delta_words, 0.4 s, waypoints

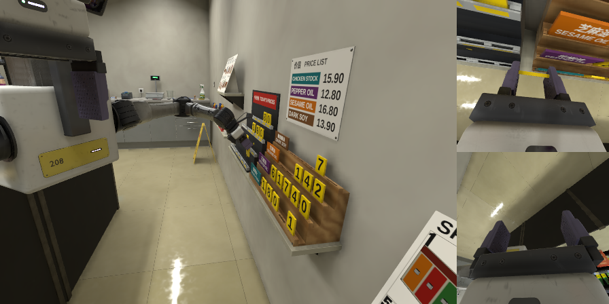R -176 33 203, 0 100 0, -38 0 -93, 94. L 96 289 1001, 66 75 11, 17 0 -99, 45. Base. Camera 454, 1 31 95, 100 -2 0

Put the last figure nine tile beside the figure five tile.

R right 0 L left 3 up 16 away 120 tipaway 0 close 10 B500500500
